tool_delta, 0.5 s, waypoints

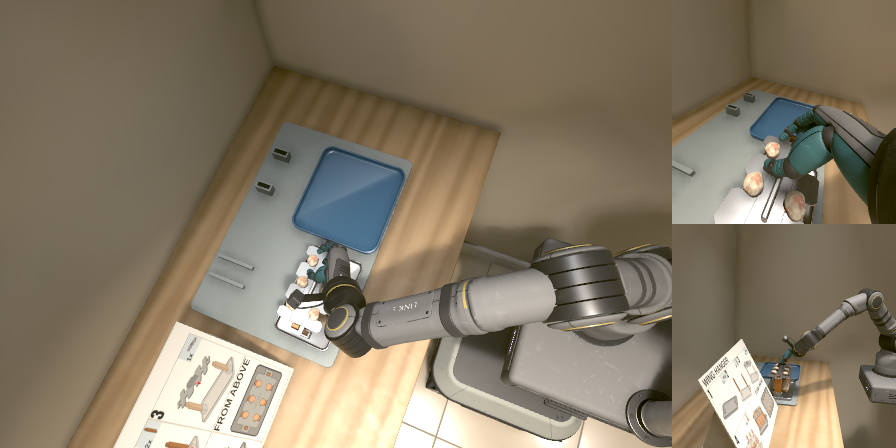R -106 846 243, -56 79 25, 41 0 91, 20, tips 13 16 104, 13 61 106, 6 36 62. Base. Camera 964, -8 93 35, 100 8 0

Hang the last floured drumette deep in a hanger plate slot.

R514501408500500500521t500487500i500515499m500500500 B500500500
